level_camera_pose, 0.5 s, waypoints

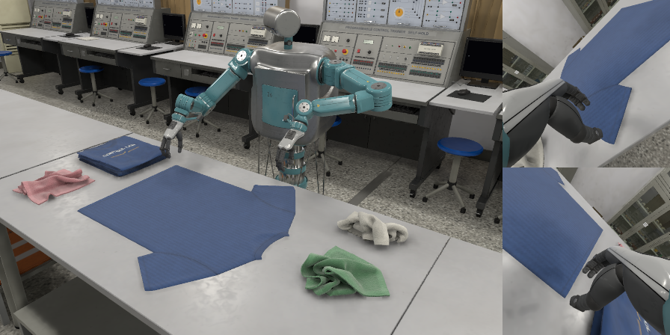R -342 728 1719, 0 100 0, -59 0 -81, 52, tips 15 13 124, 21 80 125, 4 80 125. L 130 689 1503, 0 100 0, 59 0 81, 52, tips 15 -14 125, 21 -80 125, 4 -80 126. Base. Camera 1598, 0 42 91, 100 0 0
R415682680500600500441500419052t500500500i500500500m500500500 L532672626500600500559500581052t500500500i500500500m500500500 B500500500

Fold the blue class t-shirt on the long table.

R414687671500600500441500419052t500501500i500499500m500499500 L534687620500600500559500581051t500499500i500501500m500502500
